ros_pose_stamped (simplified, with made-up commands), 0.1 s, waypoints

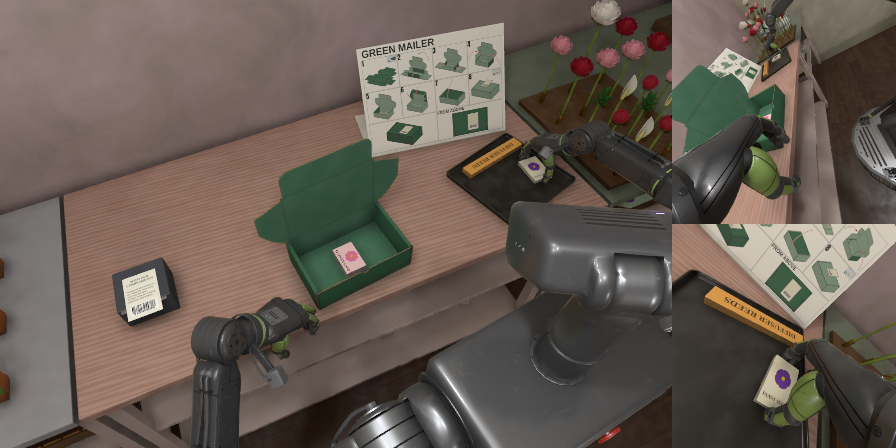R 505 -552 840, 0 -1 -100, 99 -13 0, 75, tips 15 2 124, 24 93 126, 6 93 125, -10 41 57, -22 41 52. L 324 248 960, 1 -7 -100, -34 94 -7, 50, tips 15 -14 124, 24 -79 125, 7 -79 125, -10 -41 66, -21 -39 59. Base. Camera -51 309 1806, 55 -24 -80, -47 -88 -6
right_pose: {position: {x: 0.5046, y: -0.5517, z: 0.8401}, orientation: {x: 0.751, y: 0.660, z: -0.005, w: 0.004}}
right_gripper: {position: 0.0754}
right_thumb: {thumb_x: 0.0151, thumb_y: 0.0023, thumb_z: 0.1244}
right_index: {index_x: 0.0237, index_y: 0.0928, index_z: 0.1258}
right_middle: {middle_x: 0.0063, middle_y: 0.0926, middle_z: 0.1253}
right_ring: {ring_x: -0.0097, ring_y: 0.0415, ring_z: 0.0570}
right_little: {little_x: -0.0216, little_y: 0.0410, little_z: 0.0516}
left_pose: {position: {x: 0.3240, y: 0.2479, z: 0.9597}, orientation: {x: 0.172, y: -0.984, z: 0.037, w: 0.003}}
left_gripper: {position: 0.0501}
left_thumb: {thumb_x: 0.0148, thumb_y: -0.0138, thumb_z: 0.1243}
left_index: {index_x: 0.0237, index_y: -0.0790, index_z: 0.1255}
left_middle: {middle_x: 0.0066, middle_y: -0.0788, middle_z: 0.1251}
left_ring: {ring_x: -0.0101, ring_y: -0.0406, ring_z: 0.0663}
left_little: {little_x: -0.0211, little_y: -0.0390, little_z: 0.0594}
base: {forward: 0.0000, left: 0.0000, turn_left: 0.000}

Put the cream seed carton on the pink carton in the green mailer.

right_pose: {position: {x: 0.5054, y: -0.5524, z: 0.8571}, orientation: {x: 0.751, y: 0.660, z: -0.006, w: 0.003}}
right_gripper: {position: 0.0609}
right_thumb: {thumb_x: 0.0160, thumb_y: 0.0131, thumb_z: 0.1250}
right_index: {index_x: 0.0228, index_y: 0.0885, index_z: 0.1264}
right_middle: {middle_x: 0.0063, middle_y: 0.0861, middle_z: 0.1252}
right_ring: {ring_x: -0.0102, ring_y: 0.0423, ring_z: 0.0562}
right_little: {little_x: -0.0211, little_y: 0.0405, little_z: 0.0520}
left_pose: {position: {x: 0.3241, y: 0.2480, z: 0.9596}, orientation: {x: 0.169, y: -0.985, z: 0.037, w: 0.004}}
left_gripper: {position: 0.0494}
left_thumb: {thumb_x: 0.0149, thumb_y: -0.0139, thumb_z: 0.1243}
left_index: {index_x: 0.0232, index_y: -0.0789, index_z: 0.1251}
left_middle: {middle_x: 0.0065, middle_y: -0.0788, middle_z: 0.1250}
left_ring: {ring_x: -0.0101, ring_y: -0.0406, ring_z: 0.0664}
left_little: {little_x: -0.0212, little_y: -0.0397, little_z: 0.0579}
base: {forward: 0.0000, left: 0.0010, turn_left: 0.000}
